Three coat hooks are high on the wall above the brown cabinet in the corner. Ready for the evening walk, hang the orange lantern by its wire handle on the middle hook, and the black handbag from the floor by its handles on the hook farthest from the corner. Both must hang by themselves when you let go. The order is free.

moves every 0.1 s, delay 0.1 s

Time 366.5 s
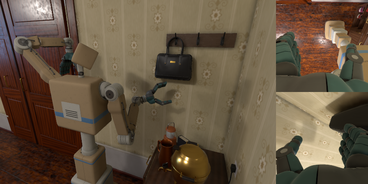C519 R561611551596475509474419553131t500420680i543577683m514577683r486577683l457577683e477668475 L349573591499600500593501463156t500597680i543407683m514407683r486407683l457407683e294512530

R502552498487500501500
R502552498487499501500
R502551499486499501500
R501552499486499501500
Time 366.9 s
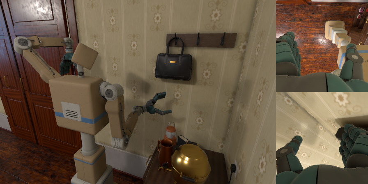C519 R562635550597478513475432569131t500420680i543577683m514577683r486577683l457577683e468669466 L349573591499600500593501463156t500597680i543407683m514407683r486407683l457407683e294512530

R499552500487499501500
R497551501487499501500
R495551501486499501500
R492550501486499502500
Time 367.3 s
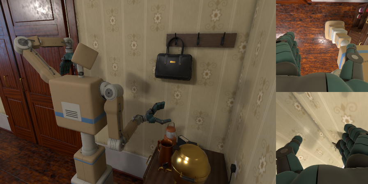C519 R561659551597482519474448581131t500420680i543577683m514577683r486577683l457577683e463669463 L349573591499600500593501463156t500597680i543407683m514407683r486407683l457407683e294512530

R489549502487500503500
R485548503487501503500
R481546503488501503500
R477543504489502504500
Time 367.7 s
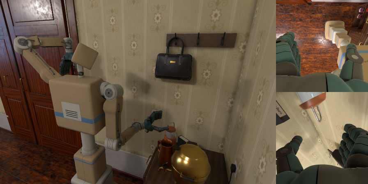C519 R556681552597489522476465591131t500420680i543577683m514577683r486577683l457577683e457669465 L349573591499600500593501463156t500597680i543407683m514407683r486407683l457407683e294512530

R476539504490503504500
R478532503492504504500
R481526502494503504500
R487517502496502503500
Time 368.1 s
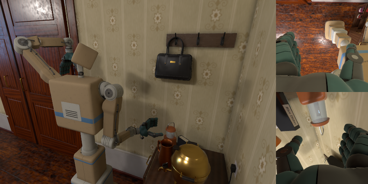C519 R546699555598496518481478596131t500420680i543577683m514577683r486577683l457577683e450669472 L349573591499600500593501463156t500597680i543407683m514407683r486407683l457407683e294512530

R493510500497502502500
R497504499
hold
hold
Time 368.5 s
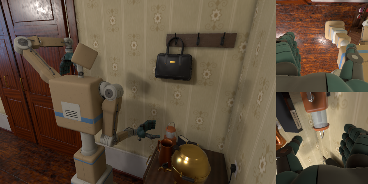C519 R542705556599500516484483597131t500420680i543577683m514577683r486577683l457577683e448669475 L349573591499600500593501463156t500597680i543407683m514407683r486407683l457407683e294512530

hold
hold
R501499499
R503499499
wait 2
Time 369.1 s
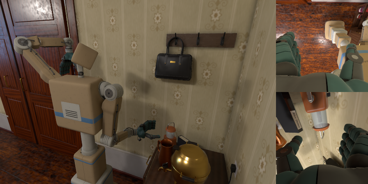C519 R542705556599500516484483597131t500420680i543577683m514577683r486577683l457577683e448669475 L349573591499600500593501463156t500597680i543407683m514407683r486407683l457407683e294512530

hold
hold
R505500499500499500500t500505500i500494500m500494500r500494500l500494500
R511501499t500511500i500488500m500488500r500488500l500488500
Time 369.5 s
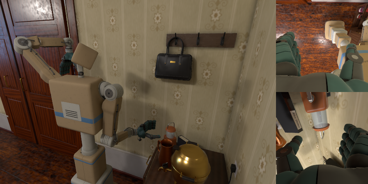C519 R542705556599500516484483597131t500420680i543577683m514577683r486577683l457577683e449669475 L349573591499600500593501463156t500597680i543407683m514407683r486407683l457407683e294512530

R520502500500498500500t500509500i500494500m500494500r500494500l500494500
R527503501500496500500t500509501i500497501m500497501r500497501l500497501
R531503501500495500500t500502500i500497500m500497500r500497500l500497500
R532503502501496500500t500502500i500499500m500499500r500499500l500499500
